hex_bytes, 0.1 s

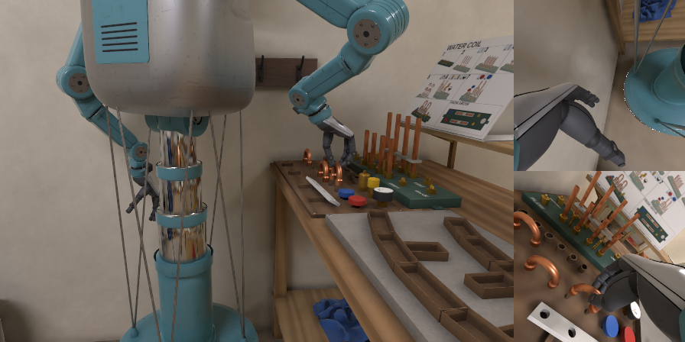R 229 231 999, 0 100 0, 99 0 11, 10, tips 15 35 124, 21 60 125, 4 60 125. L -395 456 1167, -27 85 -44, -44 -52 -73, 96, tips 15 12 123, 21 -106 124, 4 -106 125. Base. Camera 1078, 0 25 97, 100 0 0

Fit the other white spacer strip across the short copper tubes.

7FC88A8387EB800801FFF800800800800800800800800800800800800800800800000800800800800800800800800800800800800
